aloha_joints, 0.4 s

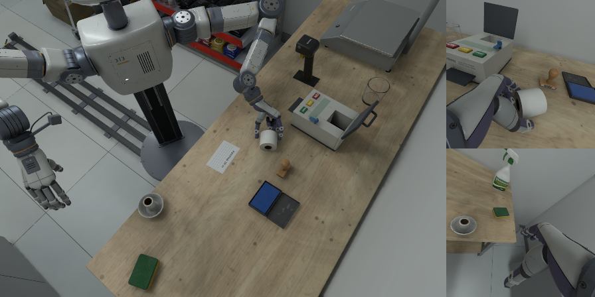R joints -15 129 24 108 105 -52 38, 534 -325 244, 0 0 -100, 100 0 0, 96, tips 15 -12 123, 21 106 124, 4 106 125, -13 107 122, -28 104 102. L joints 79 83 -98 129 19 -61 146, 536 357 35, 61 -36 -71, -51 -86 0, 48, tips 15 -3 125, 15 -89 126, 6 -44 73, -10 -40 63, -22 -40 56. Torso joints 655. Base. Camera 1048 24 1008, -48 14 -87, 40 91 -8
[1.383, 1.441, -1.705, 2.247, 0.336, -1.067, 2.540, 0.50, 0.015, -0.003, 0.125, 0.015, -0.089, 0.126, 0.006, -0.044, 0.073, -0.010, -0.040, 0.063, -0.022, -0.040, 0.056, -0.257, 2.254, 0.425, 1.889, 1.840, -0.910, 0.669, 1.00, 0.015, -0.012, 0.123, 0.021, 0.106, 0.124, 0.004, 0.106, 0.125, -0.013, 0.107, 0.122, -0.028, 0.104, 0.102, 0.655, 0.000, 0.000, 0.000]

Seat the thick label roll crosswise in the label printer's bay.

[1.425, 1.460, -1.663, 2.267, 0.425, -1.087, 2.455, 0.55, 0.015, 0.000, 0.125, 0.015, -0.094, 0.126, 0.006, -0.044, 0.074, -0.010, -0.040, 0.065, -0.021, -0.040, 0.059, -0.257, 2.254, 0.425, 1.889, 1.840, -0.910, 0.669, 1.00, 0.015, -0.012, 0.123, 0.021, 0.106, 0.124, 0.004, 0.106, 0.125, -0.013, 0.107, 0.122, -0.028, 0.104, 0.102, 0.655, 0.000, 0.000, 0.000]
